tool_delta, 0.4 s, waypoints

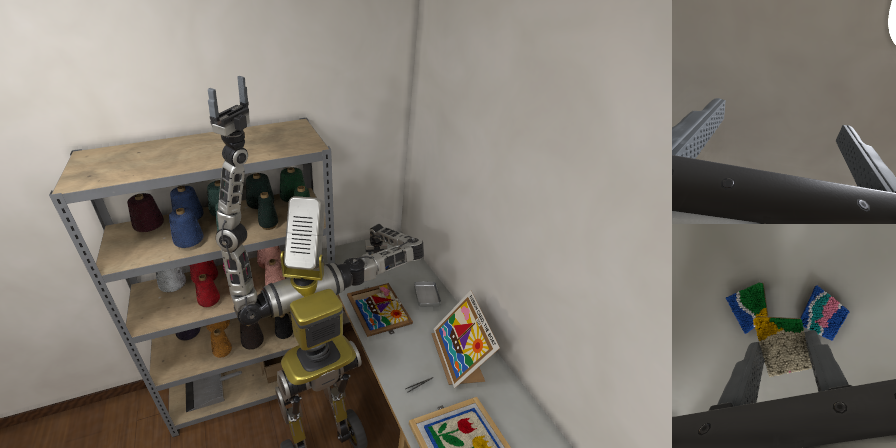R 173 1383 1655, -1 97 23, 100 0 5, 42. L -306 318 1116, 8 -100 -6, -48 1 -88, 110. Base. Camera 1473, -2 58 82, 100 3 0

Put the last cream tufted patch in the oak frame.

R432496484517500428495 L500501500501500500500 B500500500
